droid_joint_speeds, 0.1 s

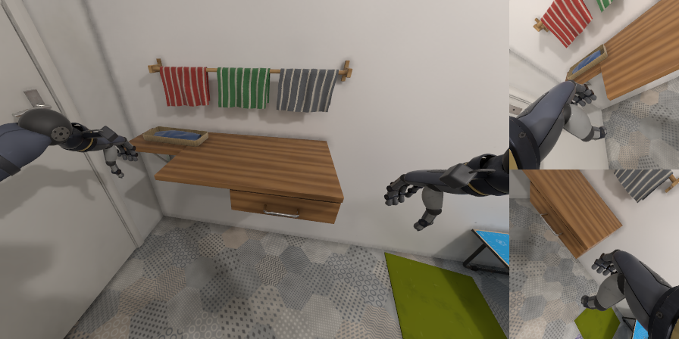R joints 93 86 -71 124 85 -76 30, 449 -343 901, 0 1 -100, 98 18 0, 60, tips 15 9 124, 21 84 125, 4 84 126, -12 85 121, -28 87 109. L joints 92 66 -76 89 73 -62 24, 640 398 908, 17 0 -99, -98 3 -17, 60, tips 15 -9 124, 21 -84 126, 4 -85 125, -12 -85 122, -28 -87 109. Torso joints 485. Base. Head 0 33. Camera 140 -1 1217, 84 0 -54, 0 -100 0

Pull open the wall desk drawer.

[0.00, 0.00, 0.00, 0.00, 0.00, 0.00, 0.00, 0.38, 0.000, 0.000, 0.000, 0.000, 0.000, 0.000, 0.000, 0.000, 0.000, 0.000, 0.000, 0.000, 0.000, 0.000, 0.000, 0.00, 0.00, 0.00, 0.00, 0.00, 0.00, 0.00, 0.37, 0.000, 0.000, 0.000, 0.000, 0.000, 0.000, 0.000, 0.000, 0.000, 0.000, 0.000, 0.000, 0.000, 0.000, 0.000, 0.000, -0.042, 0.001, -0.44, 0.00, 0.00]
